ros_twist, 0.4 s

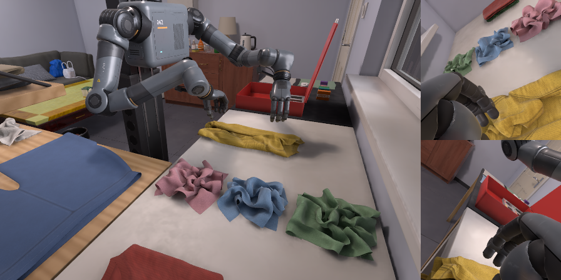R 387 -65 851, 1 25 -97, 4 97 25, 31, tips 16 23 123, 26 71 124, 6 70 124, -15 71 121. L 620 -5 864, -1 -1 -100, -39 92 -1, 30, tips 16 -24 124, 26 -70 125, 6 -71 125, -15 -71 121. Base. Camera 840 -844 1199, -46 75 -47, 85 52 0

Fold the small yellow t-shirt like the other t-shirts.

right_twist: {linear: {x: 0.084, y: -0.022, z: 0.012}, angular: {x: -0.09, y: 0.04, z: -0.28}}
right_gripper: {position: 0.033}
right_thumb: {thumb_x: 0.000, thumb_y: -0.006, thumb_z: 0.000}
right_index: {index_x: 0.001, index_y: 0.002, index_z: 0.000}
right_middle: {middle_x: 0.000, middle_y: 0.002, middle_z: 0.000}
right_ring: {ring_x: 0.000, ring_y: 0.002, ring_z: 0.000}
left_twist: {linear: {x: 0.010, y: 0.024, z: 0.005}, angular: {x: 0.02, y: 0.02, z: 0.26}}
left_gripper: {position: 0.033}
left_thumb: {thumb_x: 0.000, thumb_y: 0.005, thumb_z: 0.000}
left_index: {index_x: 0.000, index_y: -0.002, index_z: 0.000}
left_middle: {middle_x: 0.000, middle_y: -0.002, middle_z: 0.000}
left_ring: {ring_x: -0.001, ring_y: -0.002, ring_z: 0.000}
cmd_vel: {linear: {x: 0.000, y: 0.000}, angular: {z: 0.000}}
